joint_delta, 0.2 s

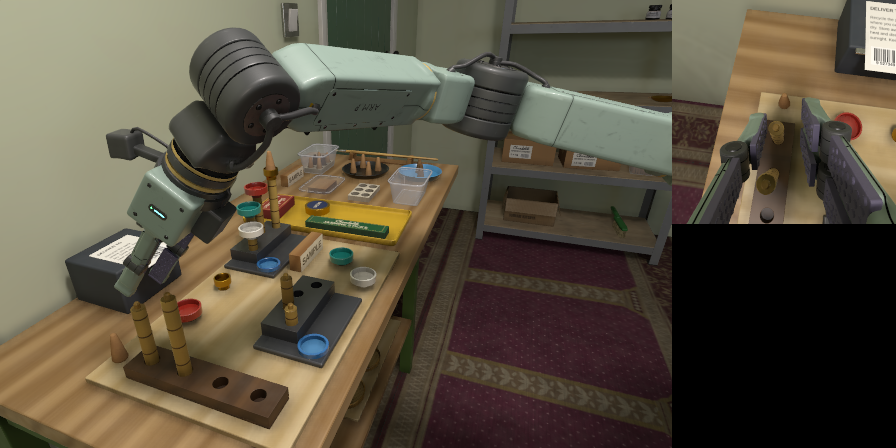R joints -18 102 -87 67 -113 80 62, 748 554 151, 56 25 -79, 41 -91 0, 28. Torso joints 593. Camera 325 726 395, 58 -69 -43, -77 -63 -3

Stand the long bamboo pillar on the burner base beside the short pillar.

R486492493479490485494500
